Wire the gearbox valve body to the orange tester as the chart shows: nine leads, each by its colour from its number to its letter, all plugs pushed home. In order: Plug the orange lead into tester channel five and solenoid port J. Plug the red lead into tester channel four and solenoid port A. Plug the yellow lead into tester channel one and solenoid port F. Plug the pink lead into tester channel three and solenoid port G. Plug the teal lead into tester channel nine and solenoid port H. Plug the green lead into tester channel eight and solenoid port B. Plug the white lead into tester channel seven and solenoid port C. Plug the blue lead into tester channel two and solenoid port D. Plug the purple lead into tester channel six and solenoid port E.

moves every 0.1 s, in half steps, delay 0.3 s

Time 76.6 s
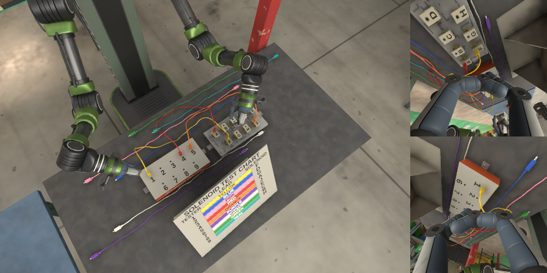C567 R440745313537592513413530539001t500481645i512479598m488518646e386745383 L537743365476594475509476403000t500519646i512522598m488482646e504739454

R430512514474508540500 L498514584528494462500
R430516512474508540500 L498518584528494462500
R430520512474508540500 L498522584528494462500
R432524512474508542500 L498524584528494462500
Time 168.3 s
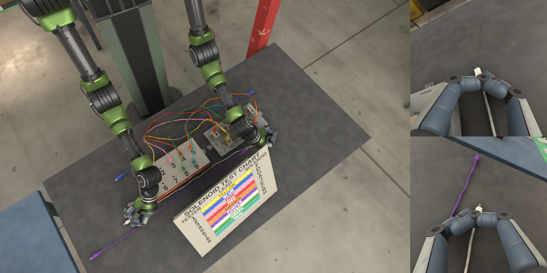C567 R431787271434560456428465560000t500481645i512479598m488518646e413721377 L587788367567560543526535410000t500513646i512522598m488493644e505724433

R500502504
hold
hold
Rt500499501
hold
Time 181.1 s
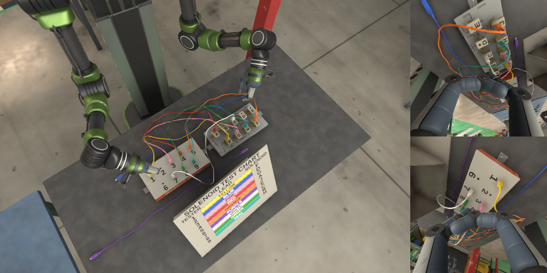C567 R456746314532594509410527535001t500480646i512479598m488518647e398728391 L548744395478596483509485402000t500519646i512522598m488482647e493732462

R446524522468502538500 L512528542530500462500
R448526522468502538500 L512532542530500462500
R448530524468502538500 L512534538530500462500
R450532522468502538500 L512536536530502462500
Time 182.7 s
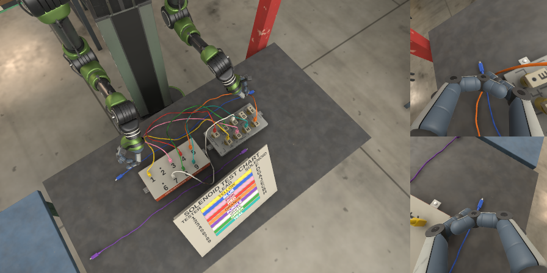C567 R424768325456572446411475539001t500480646i512479598m488518647e379730428 L556770419561571535514534407000t500519646i512522598m488482647e473728488

R500546496482498524500 L498540506508512474500
R504532494488500516500 L498528502506510482500
R504518496 L498516502
hold
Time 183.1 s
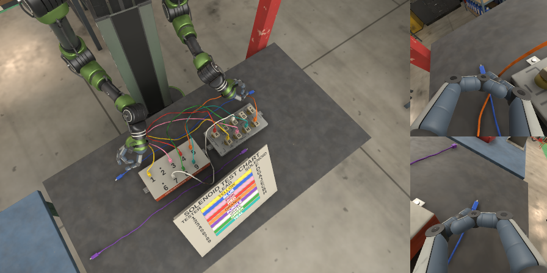C567 R422778326444553436417464542001t500480646i512479598m488518647e376730428 L556778422578553535515538409000t500519646i512522598m488482647e474726495

hold
hold
hold
hold
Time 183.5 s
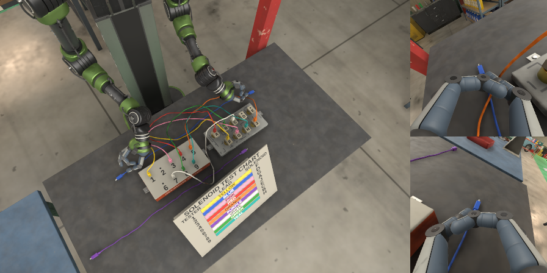C567 R422781325442548434419461544001t500480646i512479598m488518647e377730426 L556781422582548533514539409000t500519646i512522598m488482647e475726496

hold
R498500500
hold
hold
R500500500
R500500500
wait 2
R496504496 L508506504500500498500
R490508492 L518512506500502498500
R484516482 L530524510500504498500
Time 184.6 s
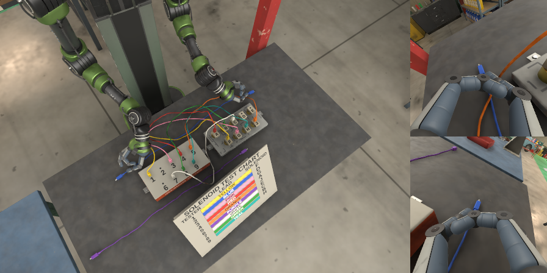C567 R422781325442548434419461544001t500480646i512479598m488518647e377730426 L556781422582548533514539409000t500519646i512522598m488482647e475726496

R476522476498502502500 L538532510500506498500
R474528470 L538532510500508498500
R472528470 L532528510
R476522474 L522516506
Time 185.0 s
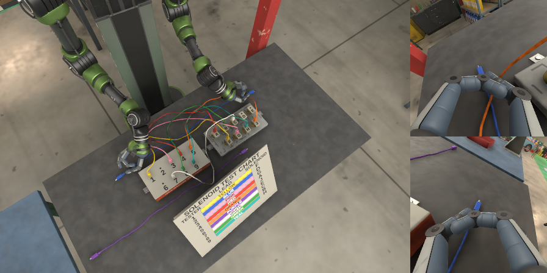C567 R421782323442548434419461544001t500480646i512479598m488518647e378730426 L559783423582547532513539409000t500519646i512522598m488482647e474726495

R482514480 L510508504498502500500
hold
R494502496
R496500500
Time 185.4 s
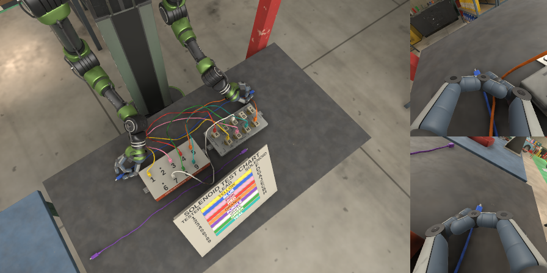C567 R417787318441547434420461545001t500480646i512479598m488518647e380731425 L564787424584546530511539409000t500519646i512522598m488482647e471726492

L500500502
hold
hold
Lt500499500m500516494
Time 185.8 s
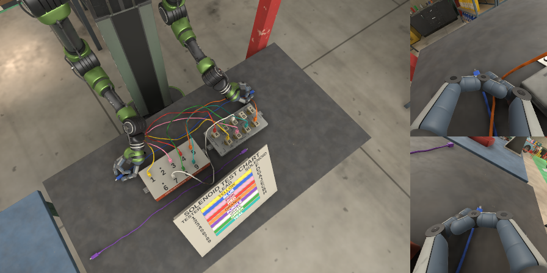C567 R416787317441547434420461545001t500480646i512479598m488518647e381731425 L564788424584547529511538408000t500519646i512522598m488482647e471726492

Lt500497500
Lt500491500m500516493
Lm500515492
Lt500488498m500515491
Lt500486496
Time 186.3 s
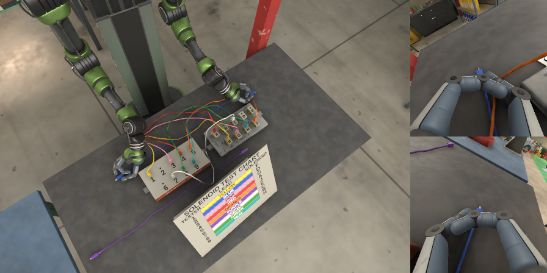C567 R416787317441547434420461545001t500480646i512479598m488518647e381731425 L564788424584547529511538408000t500518646i512522598m488494642e470726492

Lt500483494
Lt500481492
Lt500481490
Lt500483491m500516491
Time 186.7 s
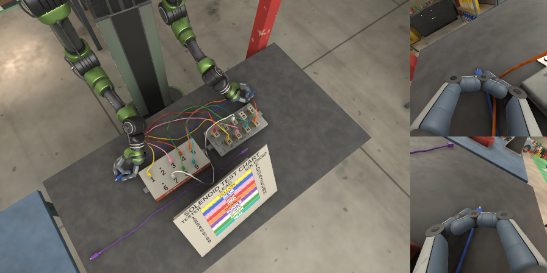C567 R416787317441547434420461545001t500480646i512479598m488518647e381731425 L564788424584547529511538408000t500515647i512522598m488494642e471726492

hold
hold
R500502502
R500504502500502500500
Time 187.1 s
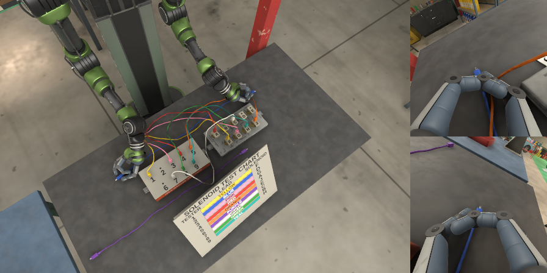C567 R416787317441547434420461545001t500480646i512479598m488518647e381731425 L564788424584547529511538408000t500511645i512522598m488491643e470726492

hold
Rt500501500
hold
hold
Rm500485495
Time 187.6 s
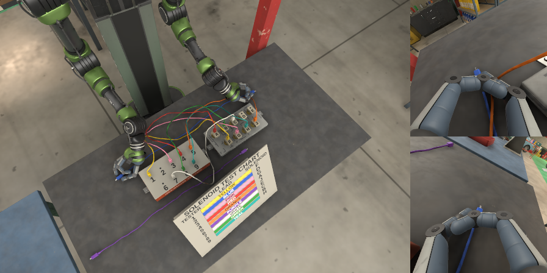C567 R416787317440546435420461546000t500481645i512479598m488518647e381731425 L564788424584547529511538408000t500511645i512522598m488491643e471726492

Rm500484494
Rt500510499m500484493
Rt500516496m500485492
Rm500485492
hold
